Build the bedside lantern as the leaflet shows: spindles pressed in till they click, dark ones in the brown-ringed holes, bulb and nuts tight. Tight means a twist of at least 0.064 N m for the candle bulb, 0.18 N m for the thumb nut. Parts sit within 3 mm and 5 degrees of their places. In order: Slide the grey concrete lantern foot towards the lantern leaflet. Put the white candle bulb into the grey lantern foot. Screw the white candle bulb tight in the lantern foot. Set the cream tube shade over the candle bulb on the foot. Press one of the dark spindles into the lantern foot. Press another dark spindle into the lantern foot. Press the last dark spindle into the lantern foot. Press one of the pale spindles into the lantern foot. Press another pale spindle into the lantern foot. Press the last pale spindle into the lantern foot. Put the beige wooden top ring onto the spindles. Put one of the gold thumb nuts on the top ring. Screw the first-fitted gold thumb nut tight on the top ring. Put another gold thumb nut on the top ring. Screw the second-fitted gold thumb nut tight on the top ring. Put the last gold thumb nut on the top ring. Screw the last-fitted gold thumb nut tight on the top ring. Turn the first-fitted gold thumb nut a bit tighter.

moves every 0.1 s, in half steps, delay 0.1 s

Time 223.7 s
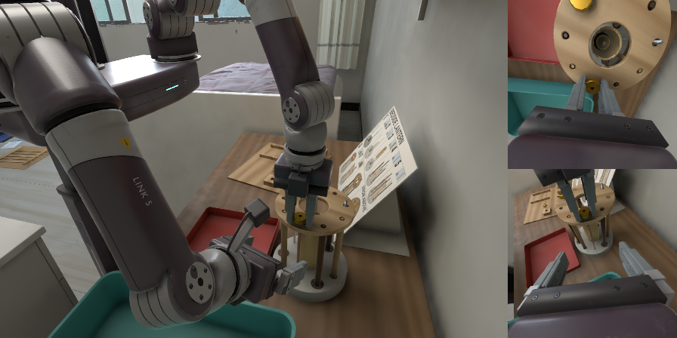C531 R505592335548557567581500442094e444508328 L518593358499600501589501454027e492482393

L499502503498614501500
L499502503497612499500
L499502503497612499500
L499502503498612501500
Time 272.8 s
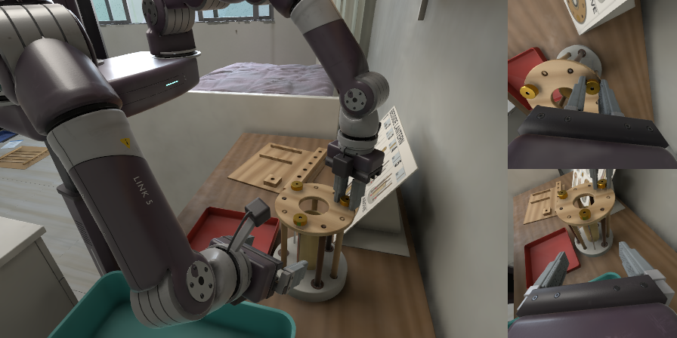C531 R505592335548557567581500442094e444509329 L545594370500600502555501416026e506490403

L497498499499612503500
L498498501498612501500
L498498501498604501500
L498498501500570500500
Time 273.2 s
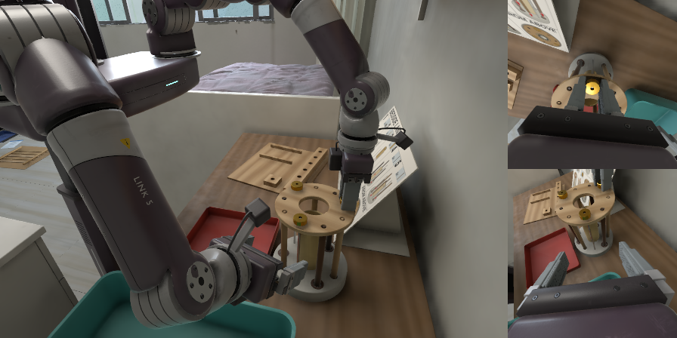C531 R505592335548557567581500442094e444508329 L545594370500600501476501403026e506490404

L498498501500524500512
L498498501500464500500
L496498502500414500500
L497498504500392500500
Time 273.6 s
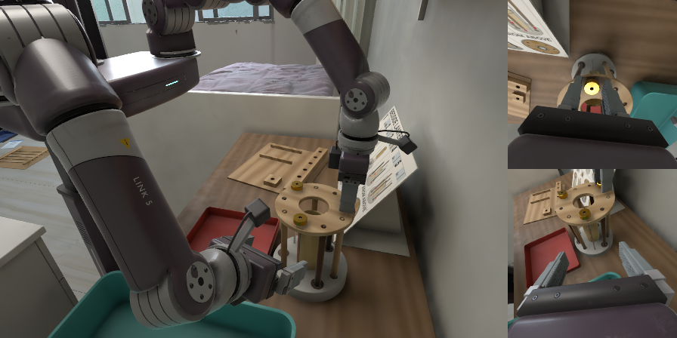C531 R505592335548557567581500442094e444508329 L545594370500600501475501403038e506490403

L499498503499388498500
L499498503501388497500
L497498504502388499500
L497498504500390500500
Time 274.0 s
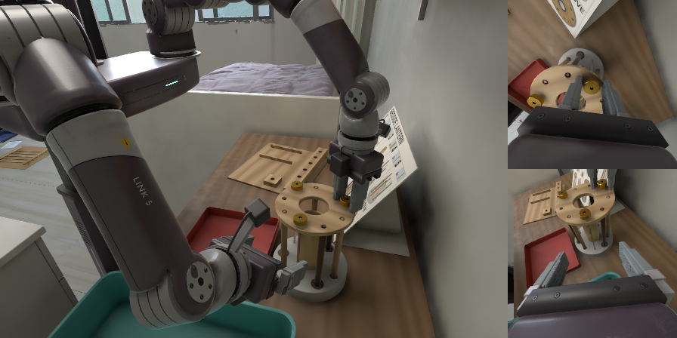C531 R505592335548557567581500442094e444508329 L545594370500600501555501416038e506490404

L498498501499390498500
L498498501501388497500
L499498503500388500500
L499498503500390500500
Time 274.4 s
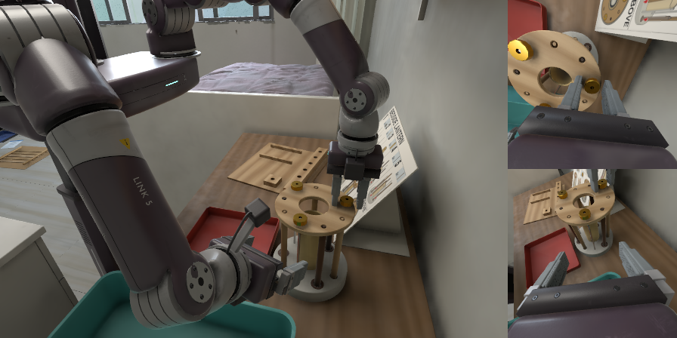C531 R505592335548557567581500442094e444508329 L544594370500600502599500483038e506490404

L499498503500390500500
L498498501501388497500
L499498503501388497500
L499498503500390500500
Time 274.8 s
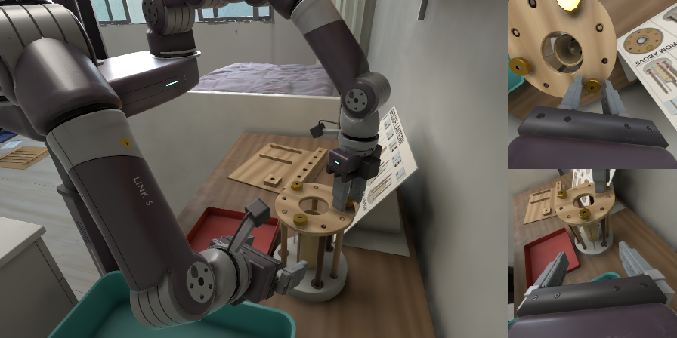C531 R505592335548557567581500442094e444508329 L545594370500600502579499561038e506490404

L497498504500390500500
L497498504499388498500
L498498501499388498500
L498498501500388500500
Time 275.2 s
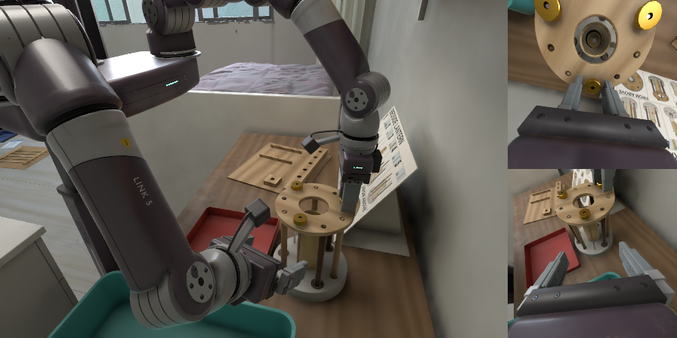C531 R505592335548557567581500442094e444508329 L544594370499600501508499600038e506490404

L499498503500390500500
L499498503499390498500
L499498503501388497500
L496498502502388499500
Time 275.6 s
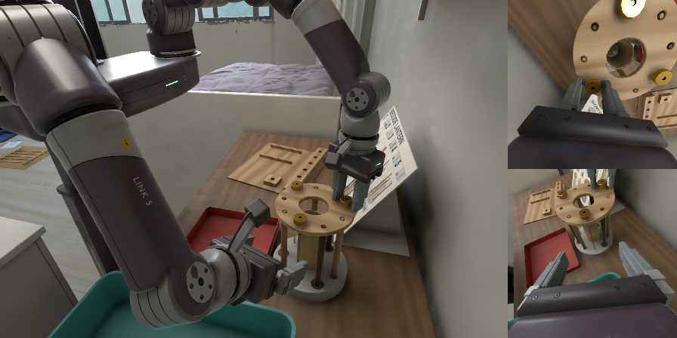C531 R505592335548557567581500442094e444508329 L545594370499600501432499574038e506490404

L496498502499390498500
L499498503499390498500
L499498503499388498500
L499498503500388500500
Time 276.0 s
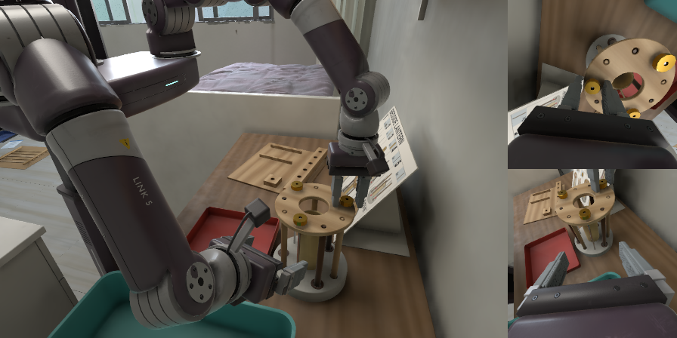C531 R505592335548557567581500442094e444508329 L544594370499600501400499500038e506490404

L498498501502396499462
L498498501501430497500
L498498501499468498500
hold
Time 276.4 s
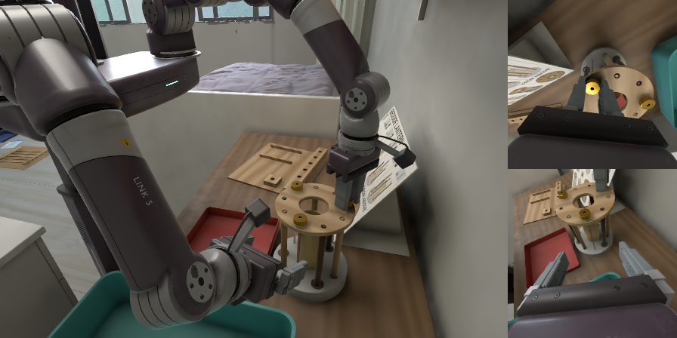C531 R505592335548557567581500442094e444508329 L545594370500600501419500442027e505490404

hold
L499498503500500500500
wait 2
L499498503500546500500
L499498503500592500500
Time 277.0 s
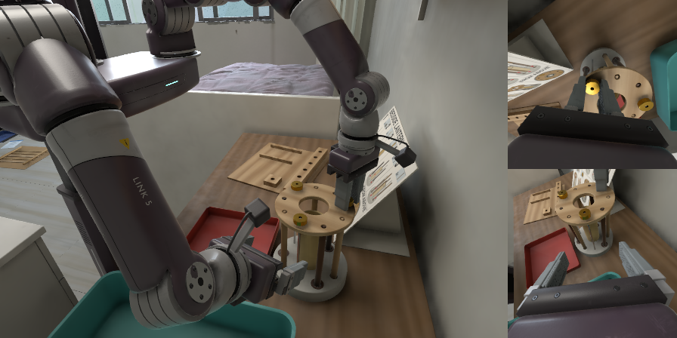C531 R505592335548557567581500442094e444508329 L545594370500600501420500440027e506490404

L499498503501610502500
L499498503499612503500
L499498503499612503500
L499498503499610503500
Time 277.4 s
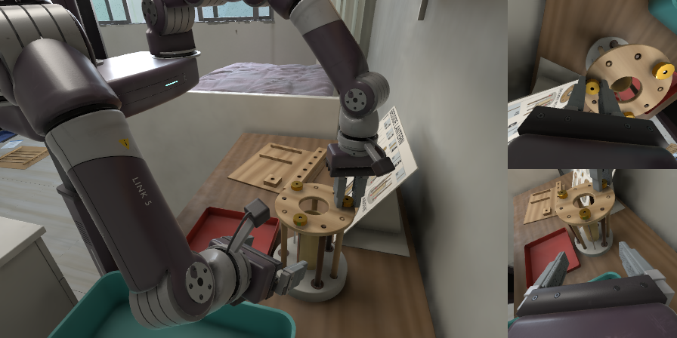C531 R505592335548557567581500442094e444508329 L544594370500600501401499510027e505490404

L499498503501610502500
L499498503501612502500
L501498502501612502500
L501498502501612502500
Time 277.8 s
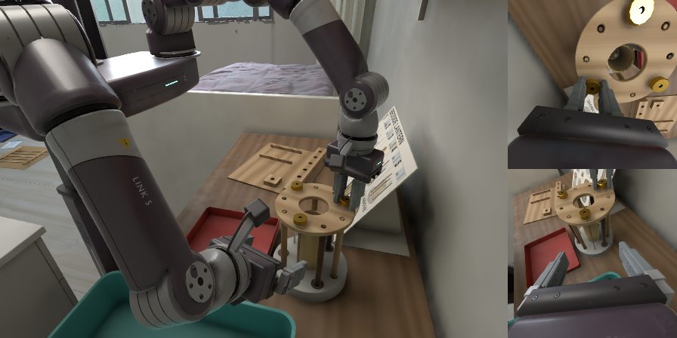C531 R505592335548557567581500442094e444509329 L544594370499600501440499580027e505491404

L501498502501612502500
L501498502501610502500
L501498502500610500500
L501498502498612501500
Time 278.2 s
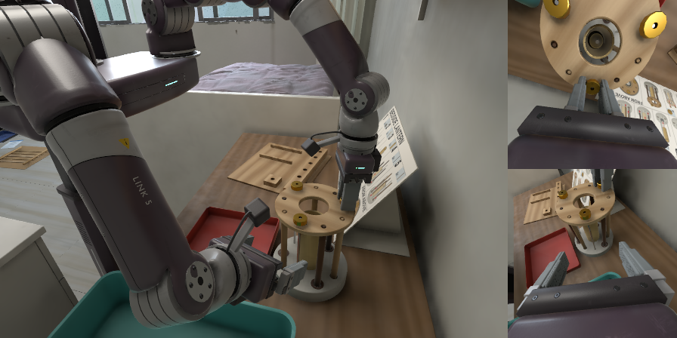C531 R505592335548557567581500442094e444509329 L544594370499600501518499598027e505491404

L500498500498612501500
L500498500498610501500
L500498500498610501500
L500498500498612501500
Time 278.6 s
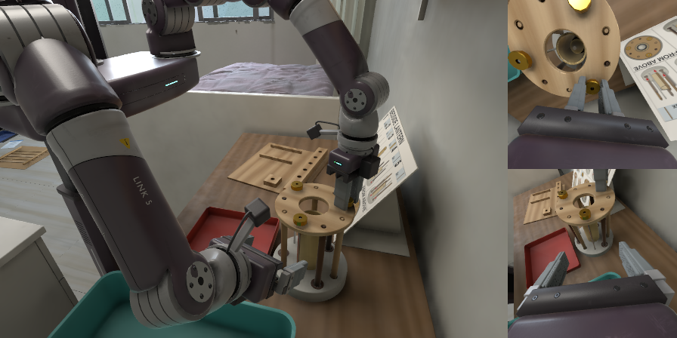C531 R505592335548557567581500442094e444509329 L544594370499600502585500553026e505491404

L500498500499612503500
L500498500501612502500
L499498498500612500500
L499498498498612501500
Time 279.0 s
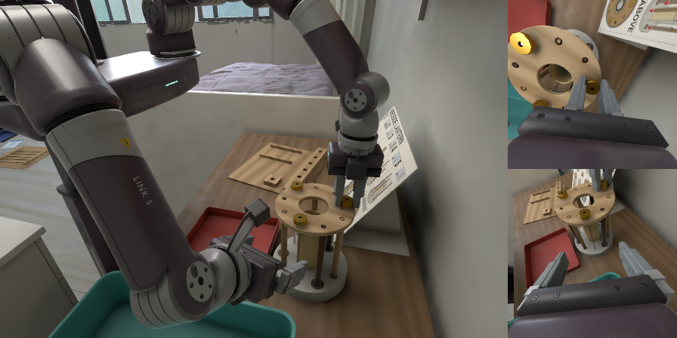C531 R505592335548557567581500442094e444509329 L544594370500600502596501474026e505491404

L499498498499610503500
L497498499499610503500
L497498499500612500500
L497498499500612500500
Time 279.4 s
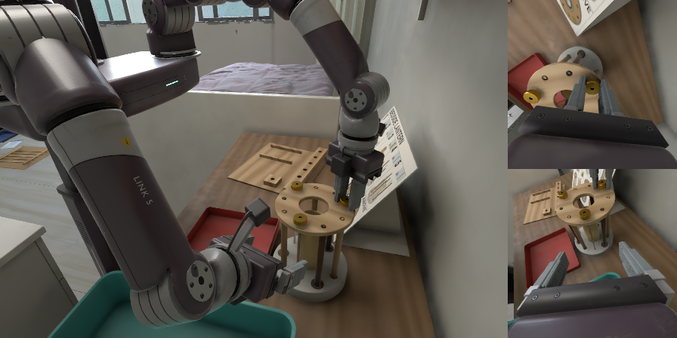C531 R505592335548557567581500442094e444509329 L545594370500600501546501411026e505491404

L498498501499612503500
L498498501499604503500
L498498501500570500500
L498498501500524500512
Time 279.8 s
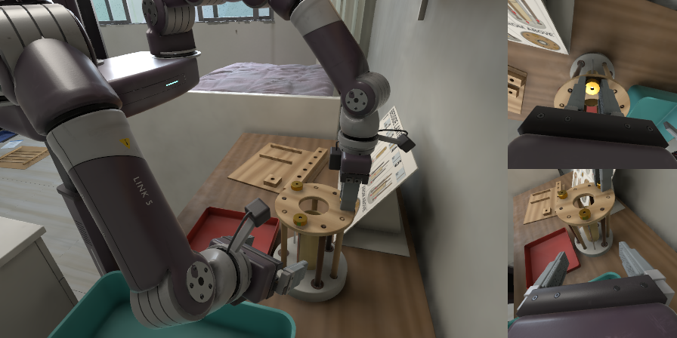C531 R505592335548557567581500442094e444508329 L545594370499600501467501405026e505491404

L498498501500464500500
L496498502499414498500
L497498504499392498500
L497498504499388498500
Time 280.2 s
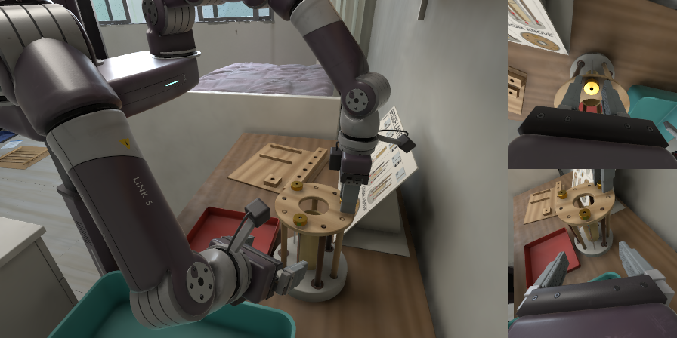C531 R505592335548557567581500442094e444508329 L545594369500600501485501401038e505491404

L499498503502388499500
L499498503502388499500
L499498503500390500500
L497498504500390500500
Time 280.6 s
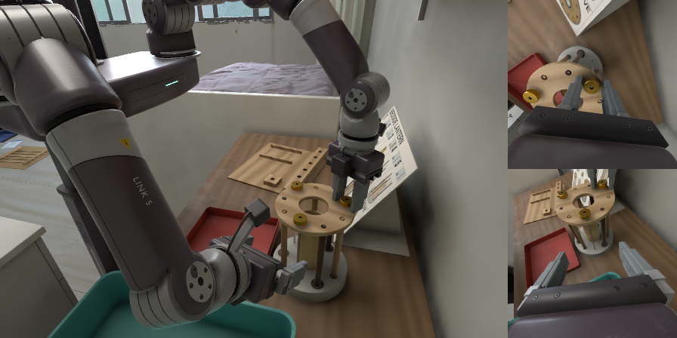C531 R505592335548557567581500442094e444508329 L545594370500600501563501422038e505491404

L499498503502388499500
L498498501501388497500
L496498502499390498500
L497498504500390500500
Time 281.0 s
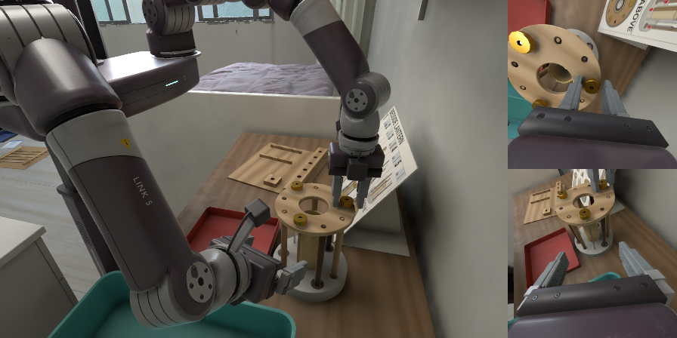C531 R505592335548557567581500442094e444508329 L545594370500600502600500494038e505491404

L499498503500388500500
L499498503502388499500
L498498501501390497500
L498498501499390498500
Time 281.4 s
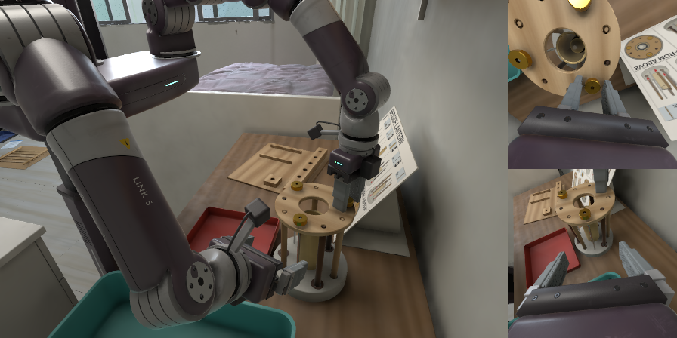C531 R505592335548557567581500442094e444508329 L544594370499600502572500569038e505491404

L498498501499388498500
L499498503500388500500
L499498503500390500500
L499498503499390498500
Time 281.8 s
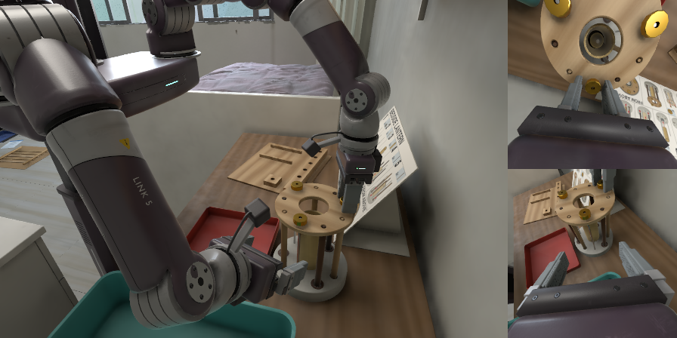C531 R505592335548557567581500442094e444508329 L544594370499600501498498600038e505492404

L499498503499388498500
L498498501499388498500
L498498501502390499500
L499498503502390499500
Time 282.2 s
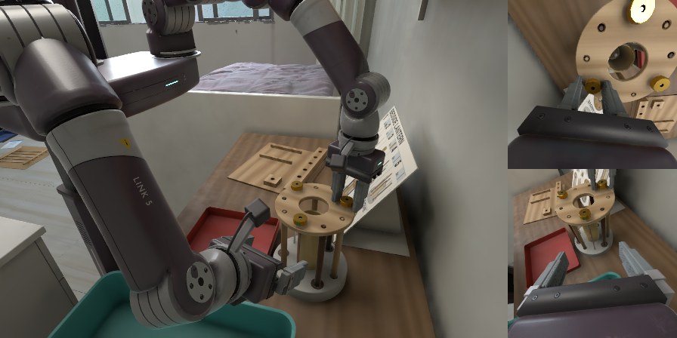C531 R505592335548557567581500442094e444508329 L545594370499600501425499566038e505491404

L499498503499388498500
L497498504499388498500
L497498504499388498500
L498498501501396497462
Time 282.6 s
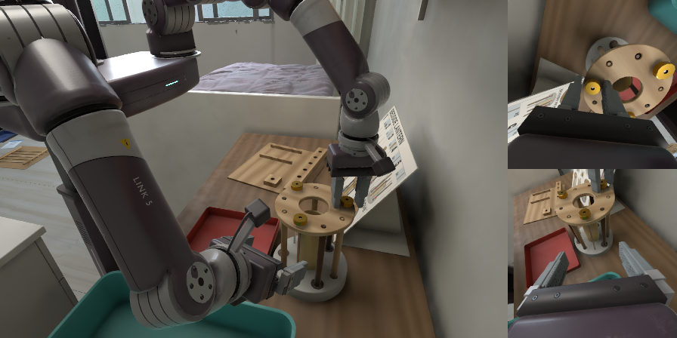C531 R505592335548557567581500442094e444508329 L544594370499600501401499490038e505491404

L498498501502430499500
L498498501500468500500
hold
hold
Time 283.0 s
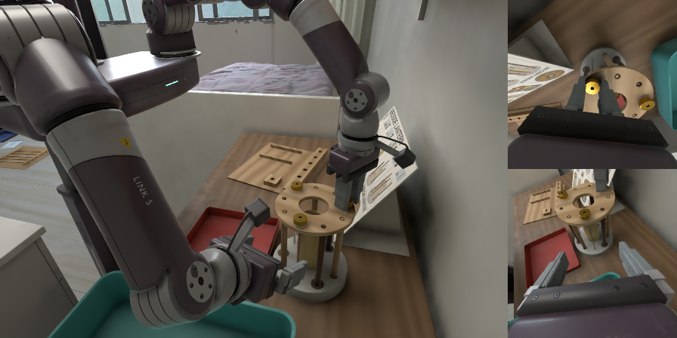C531 R505592335548557567581500442094e444508329 L544594370499600501420500440027e505491404

L498498501500546500500
L498498501498592501500
L498498501498610501500
L498498501499612503500
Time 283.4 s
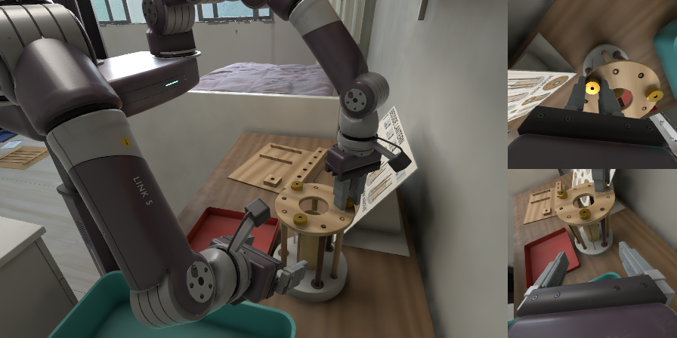C531 R505592335548557567581500442094e444508329 L544594370500600501405500469027e505491404

L498498501499612503500
L499498503499610503500
L499498503499610503500
L499498503501612502500
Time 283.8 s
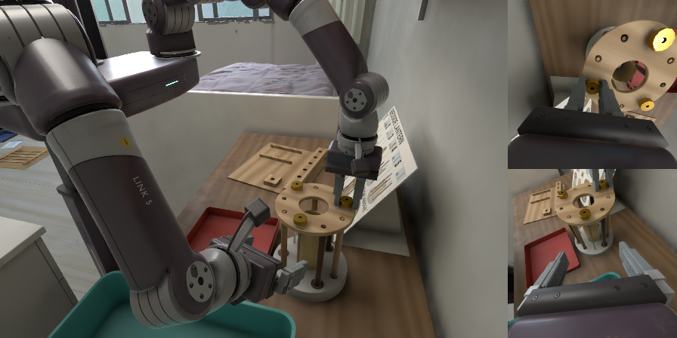C531 R505592335548557567581500442094e444508329 L544594370500600501413499549027e505491404

L501498502501612502500
L501498502501610502500
L500498500501610502500
L500498500500612500500
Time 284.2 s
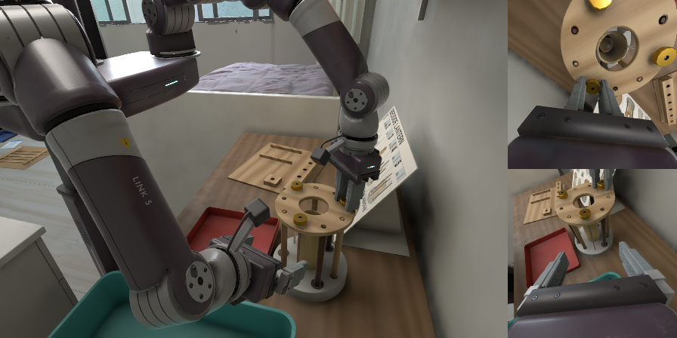C531 R505592335548557567581500442094e444508329 L544594370499600501477499597027e505492404

L500498500500612500500
L500498500500612500500
L500498500498612501500
L500498500499612503500
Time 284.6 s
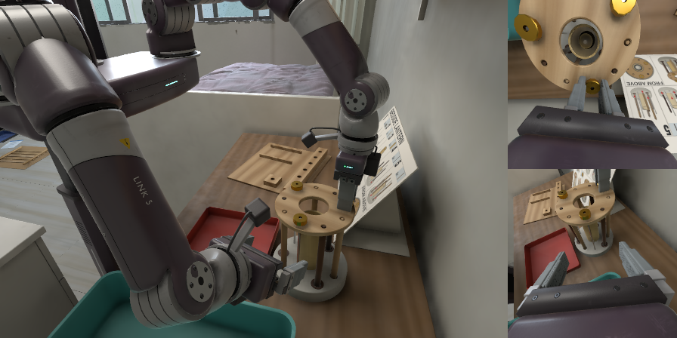C531 R505592335548557567581500442094e444509329 L544594370499600502556499583027e505492404

L500498500499610503500
L500498500498610501500
L500498500498612501500
L500498500498612501500
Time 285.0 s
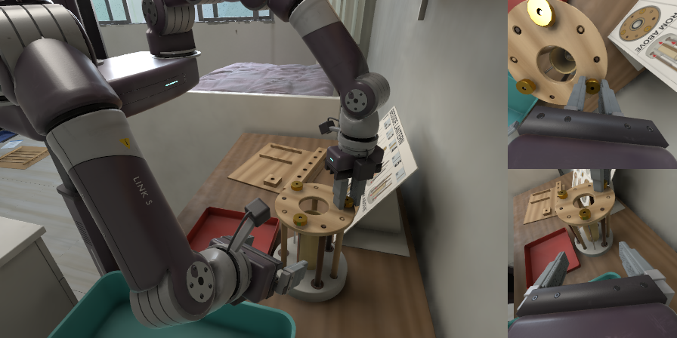C531 R505592335548557567581500442094e444509329 L544594370499600502599500515027e505492404

L500498500498610501500
L500498500499612503500
L500498500501612502500
L498498501500610500500
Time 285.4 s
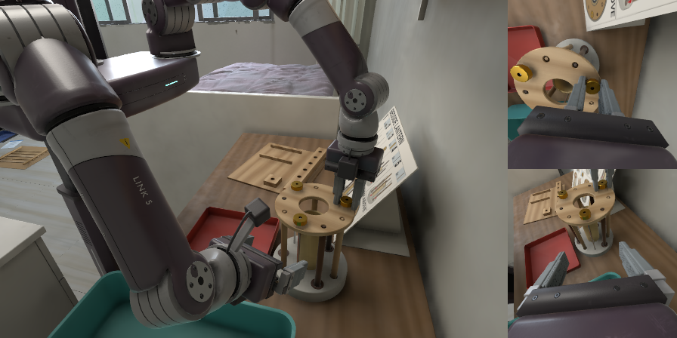C531 R505592335548557567581500442094e444509329 L544594370499600501578501437027e505492404

L498498501500610500500
L498498501498612501500
L498498501499612503500
L498498501499604503500
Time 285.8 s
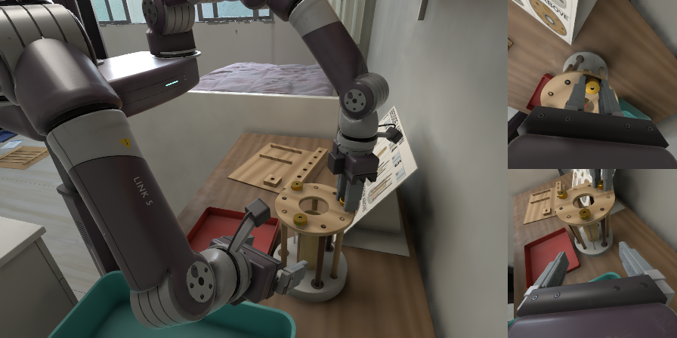C531 R505592335548557567581500442094e444508329 L544594370500600501506501400027e505492404

L498498501498570501500
L498498501499526498511
L498498501499464498500
L499498503500414500500
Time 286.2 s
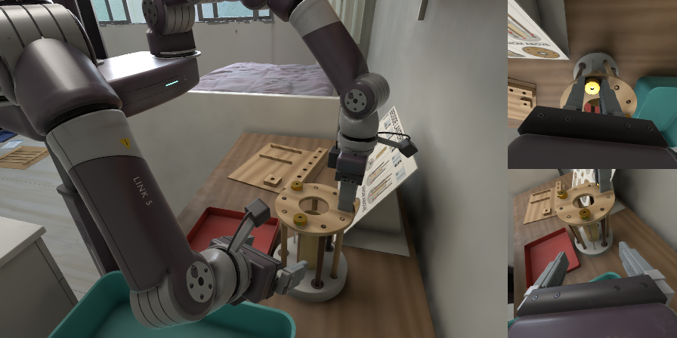C531 R505592335548557567581500442094e444508329 L545594370500600501457501410038e505492404

L499498503500392500500
L499498503499390498500
L499498503499390498500
L497498504500388500500
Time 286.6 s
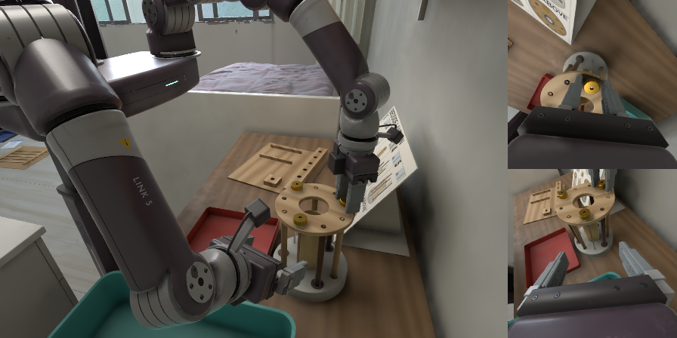C531 R505592335548557567581500442094e444508329 L545594370500600501526501403038e505492404

L497500504500388500500
L498498501502388499500
L498498501502388499500
L499498503501390497500
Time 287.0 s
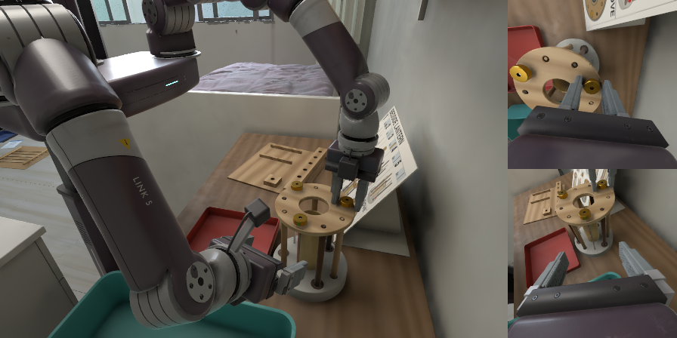C531 R505592335548557567581500442094e444508329 L545594370499600501589501454038e505492404

L497498504499390498500
L496498502499390498500
L499498503500388500500
L499498503500388500500
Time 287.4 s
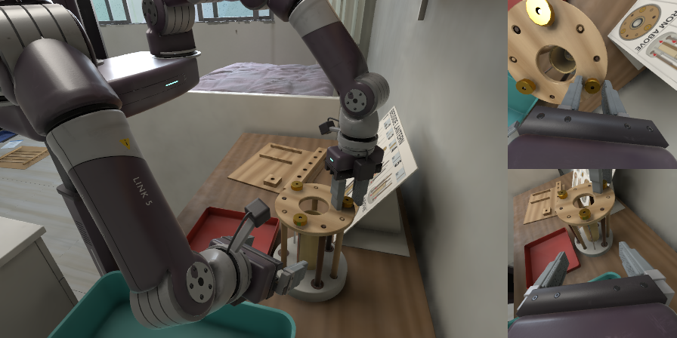C531 R505592335548557567581500442094e444508329 L544594370500600501594500534038e505492404

L499498503500390500500
L498498501502390499500
L498498501501388497500
L497498504499388498500
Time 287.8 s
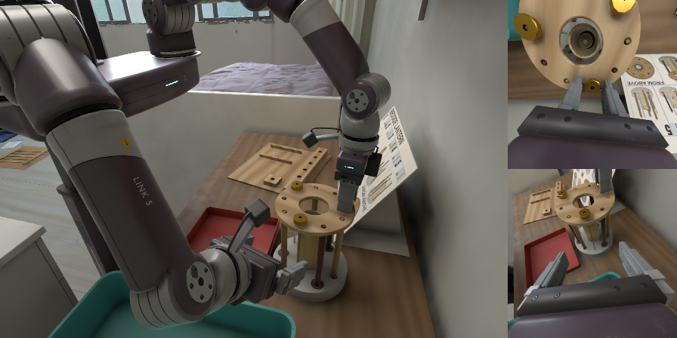C531 R505592335548557567581500442094e444508329 L545594370499600502539499592038e505492404

L497498504499390498500
L499498503500390500500
L498498501500388500500
L499498503499388498500
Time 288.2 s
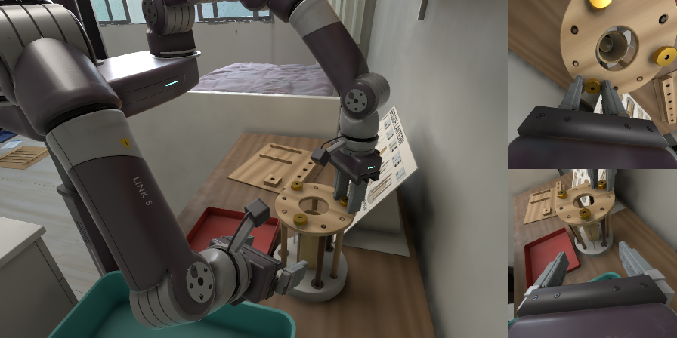C531 R505592335548557567581500442094e444508329 L544594370499600501458498591038e505492404

L499498503501390497500
L498498501501390497500
L498498501499388498500
L499498503499388498500
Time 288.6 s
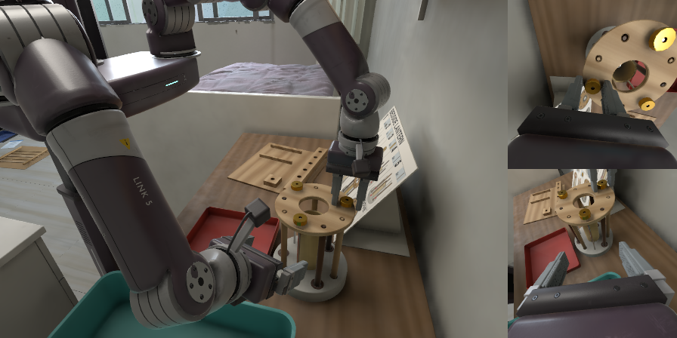C531 R505592335548557567581500442094e444508329 L544594370499600501405499531038e505492404

L499498503500390500500
L499498503500396500462
L499498503499430498500
L498498501501468497500
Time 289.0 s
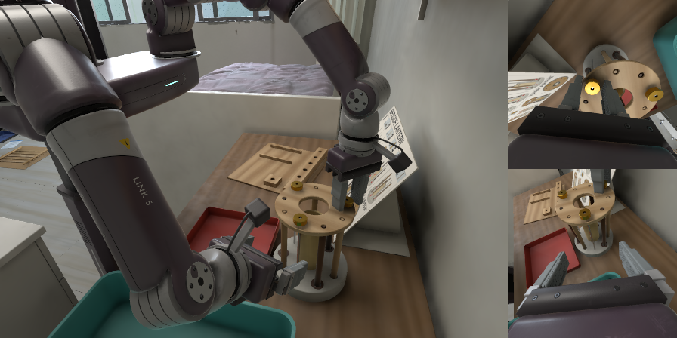C531 R505592335548557567581500442094e444508329 L545594370499600501412499452029e505492405

hold
L499498503500498500500
hold
hold
